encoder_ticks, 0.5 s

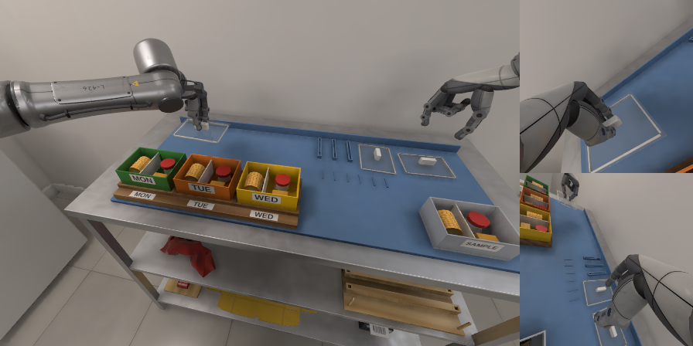R joints 81 98 -68 111 110 -56 -4, 596 -426 216, 0 0 -100, 82 57 0, 36, tips 13 15 134, 16 87 136, 7 47 80, -11 43 71. L joints 84 59 -77 102 63 -62 57, 752 179 137, 3 1 -100, -98 21 -3, 9, tips 16 -36 134, 25 -61 136, 6 -61 135, -11 -46 60. Torso joints 631. Base. Head 0 42. Camera 139 -2 486, 74 0 -67, 0 -100 0
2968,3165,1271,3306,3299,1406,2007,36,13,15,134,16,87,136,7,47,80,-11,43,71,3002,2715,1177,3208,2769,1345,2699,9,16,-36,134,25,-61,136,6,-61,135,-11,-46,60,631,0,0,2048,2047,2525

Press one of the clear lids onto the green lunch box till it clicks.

2967,3165,1271,3306,3297,1407,2007,36,13,15,134,16,87,136,7,47,80,-11,43,71,2949,2915,1184,3407,2761,1378,2715,0,18,-58,126,23,-48,131,6,-53,131,-11,-46,60,632,0,0,2048,2047,2525
